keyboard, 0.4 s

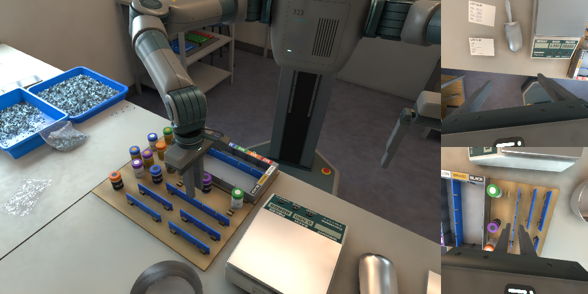R -68 602 510, 0 100 0, -58 0 -82, 22. L 421 452 434, 0 100 0, -93 0 36, 128. Base. Camera 689, 0 67 75, 100 0 0

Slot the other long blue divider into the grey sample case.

R> a1 f39
